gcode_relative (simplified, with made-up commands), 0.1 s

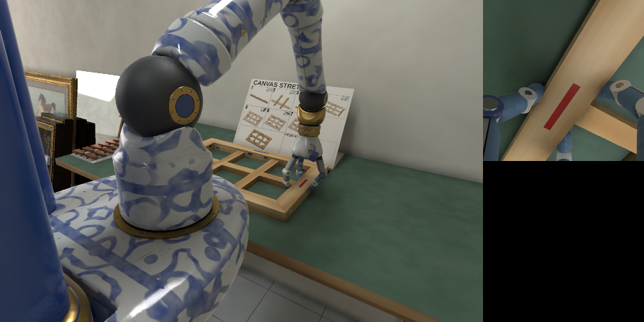R 533 -57 26, -5 -2 -100, -2 100 -1, 63, tips 0 -30 148, 36 25 147, -37 23 146. Base. Camera -214 -298 404, 79 48 -38, 53 -85 3

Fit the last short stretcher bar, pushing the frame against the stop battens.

G91 G1 X0.1 Y5.3 Z0.4 A0.1 B0.4 C-0.1 S47.7
